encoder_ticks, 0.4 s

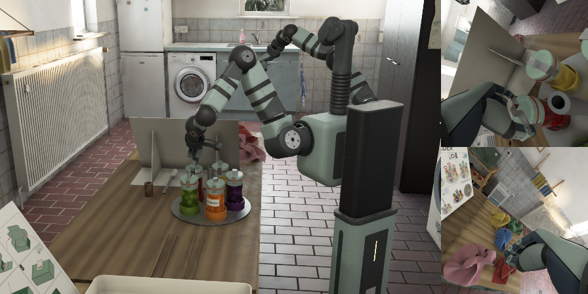R joints 139 1 57 41 63 -49 -68, 594 -48 375, 0 0 -100, 83 55 0, 0, tips 13 35 104, 20 42 105, 5 42 106, -8 35 51. L joints 157 12 -81 131 -68 -22 -87, 302 426 148, 13 16 -98, -81 58 -1, 40, tips 13 -3 105, 13 -74 105, 5 -37 52, -8 -36 47. Torso joints 635. Base. Camera -1069 1105 720, 82 -47 -31, -50 -87 0
3629,2064,2699,2518,2767,1491,1275,0,13,35,104,20,42,105,5,42,106,-8,35,51,3832,2183,1123,3540,1275,1798,1060,40,13,-3,105,13,-74,105,5,-37,52,-8,-36,47,635,0,0,2048

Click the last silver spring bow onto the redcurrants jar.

3626,2056,2689,2506,2763,1481,1276,0,13,39,103,19,40,105,5,40,105,-8,35,51,3813,2209,1139,3540,1283,1823,1040,26,15,-36,100,16,-42,99,5,-37,52,-8,-36,47,635,0,0,2048
